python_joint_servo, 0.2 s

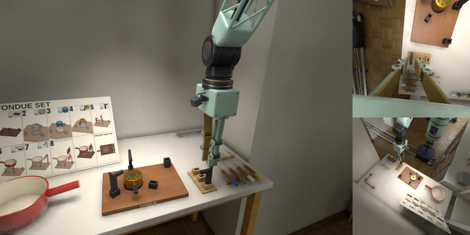R joints 7 56 82 0 42 -95, 939 -103 857, 0 0 -100, 100 -3 0, 27. Torso joints 161. Camera 462 223 1200, 87 -36 -34, -37 -93 3
arm.servo_j([0.114, 0.980, 1.426, 0.005, 0.732, -1.661])
arm.gripper.move(0.027)
torso.move(0.161)

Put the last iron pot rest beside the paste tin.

arm.servo_j([0.111, 0.998, 1.421, 0.000, 0.721, -1.681])
